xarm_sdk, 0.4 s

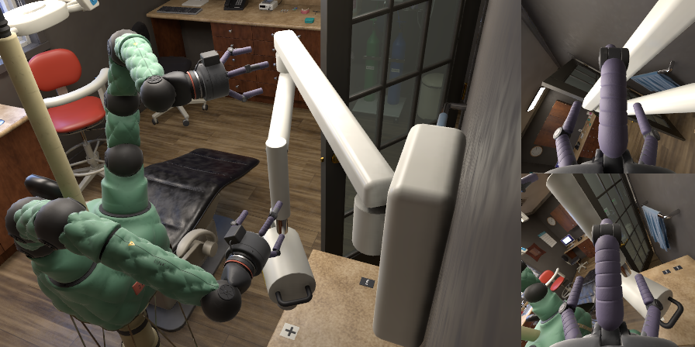R 634 -18 1495, -3 100 0, 100 3 0, 102. L 540 192 1751, 68 73 0, 63 -59 -50, 102. Camera 981 -699 2199, -37 71 -60, 91 41 -8
right.set_servo_cartesian([634.0, -18.1, 1494.6, -109.0, -89.9, 20.6])
right.set_gripper_position(848)
left.set_servo_cartesian([539.6, 192.4, 1751.3, -89.7, -59.9, -43.2])
left.set_gripper_position(847)

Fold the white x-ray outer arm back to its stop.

right.set_servo_cartesian([635.2, -37.0, 1494.6, -141.1, -89.9, 52.8])
left.set_servo_cartesian([527.1, 178.5, 1762.2, -89.9, -60.0, -42.9])
